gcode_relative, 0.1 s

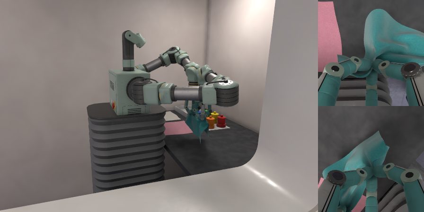R 376 -200 1049, 0 0 -100, -100 3 0, 3, tips 0 -5 143, 10 7 143, -9 7 143. L 380 -81 1048, 0 0 -100, 47 -88 0, 3, tips 0 10 143, 8 -3 143, -8 -3 143. Base. Camera -227 -1183 1396, 33 91 -24, 94 -34 1

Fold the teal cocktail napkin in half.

T1 G91 G1 X0.3 Y-0.1 Z-7.0 A0.0 B0.0 C0.0 S3.7
T2 G91 G1 X0.2 Y-0.1 Z-7.5 A0.0 B0.0 C0.0 S2.7
